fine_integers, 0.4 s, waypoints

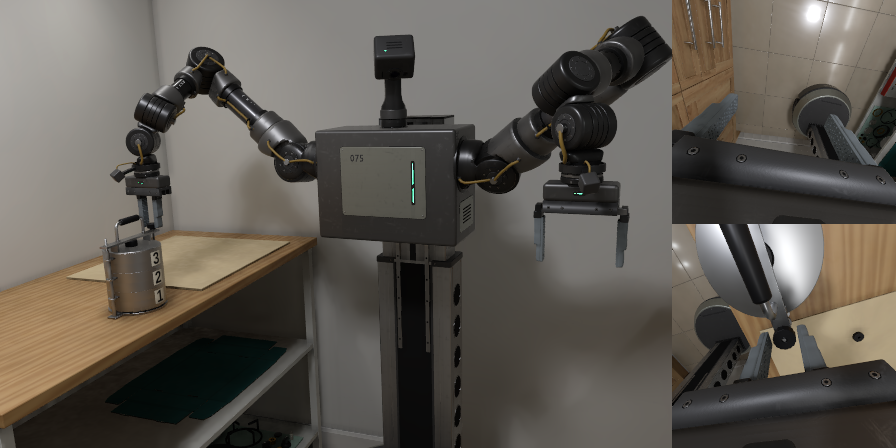R 293 -577 1048, 0 0 -100, 0 -100 0, 33. L 451 475 1082, 0 0 -100, 0 -100 0, 110. Base. Camera 1528 587 1368, -87 -45 -21, -45 89 -4
29280,-57737,104808,31394,26,68,3305,45131,47525,108242,31414,11,0,11000,0,0,0

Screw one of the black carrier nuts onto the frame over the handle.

29306,-57759,104858,28149,13955,61,3304,45150,47529,108231,31414,11,-2,11000,4,0,3
